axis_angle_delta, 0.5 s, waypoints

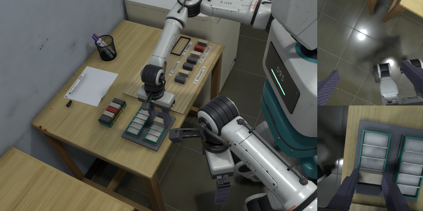R 497 -158 51, 0 0 -100, 82 -57 0, 46. L 385 214 299, 0 0 -100, 0 -100 0, 128. Base. Camera 493 542 1036, 0 -62 -79, -99 13 -10

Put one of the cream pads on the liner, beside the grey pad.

right position: 0.0 0.0 -0.3; gripper: 6.1
base: 0.0 0.0 0.0
